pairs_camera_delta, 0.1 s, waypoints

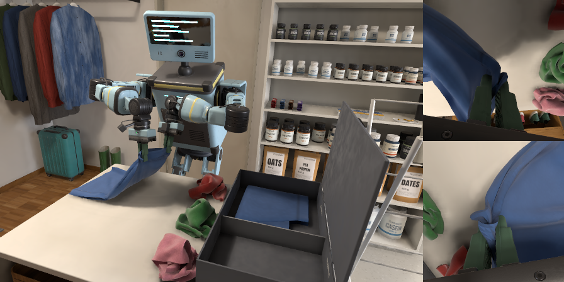R -277 70 1126, 1 99 17, -83 -9 55, 7. L -197 40 1225, -16 98 -9, 83 8 -55, 7. Base. Camera 1467, 4 -94 -35

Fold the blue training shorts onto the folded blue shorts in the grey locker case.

R: position x=+0 y=+1 z=+0 rotation rx=+0.1 ry=+0.0 rz=+0.0 grip=-2 | L: position x=+0 y=-1 z=+0 rotation rx=+0.1 ry=+0.1 rz=-0.1 grip=-1 | base forward=+0 left=+0 turn_left=+0.0
